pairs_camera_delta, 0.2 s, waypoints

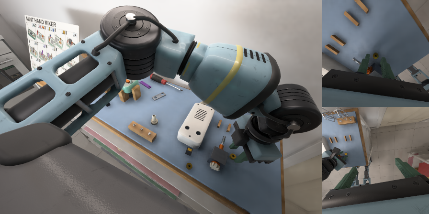R 445 52 129, -1 67 74, 91 32 -28, 110. L 235 142 386, 0 67 74, -3 74 -67, 32. Base. Head 25 48. Camera 428, 0 -67 -74

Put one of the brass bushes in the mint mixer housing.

R: position x=+0 y=+0 z=+0 | L: position x=+0 y=+2 z=+2 | base forward=+0 left=+0 turn_left=+0.0 | head pan=-0.1 tilt=+0.0
